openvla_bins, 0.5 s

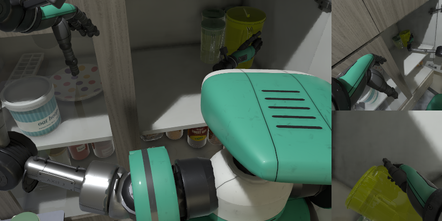R 350 -321 1222, 16 -83 53, 97 3 -25, 0, tips 64 96 80, 23 65 96, 5 67 101, -12 63 96, -30 57 83. L -173 -129 597, 28 58 76, -18 81 -56, 96, tips 15 12 123, 21 -106 124, 4 -106 125, -13 -107 122, -28 -104 102. Camera 1884, -1 -75 -66

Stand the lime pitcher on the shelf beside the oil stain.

127 128 128 128 128 128 0 128 128 128 128 118 113 128 116 111 128 117 112 129 120 114 128 128 128 128 128 128 255 128 128 128 128 128 128 128 128 128 128 128 128 128 128 128
